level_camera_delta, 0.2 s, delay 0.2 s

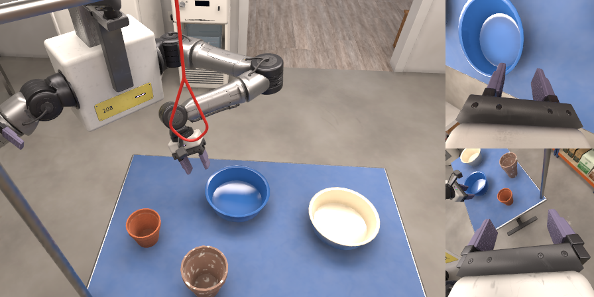R -506 586 539, 75 57 -34, -45 6 -89, 94. L -80 804 707, 38 86 -35, -92 40 0, 50. Base. Camera 924, 0 72 70, 100 0 0

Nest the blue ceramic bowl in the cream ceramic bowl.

R500500500500500500500 L500500500500500500500 B527529435
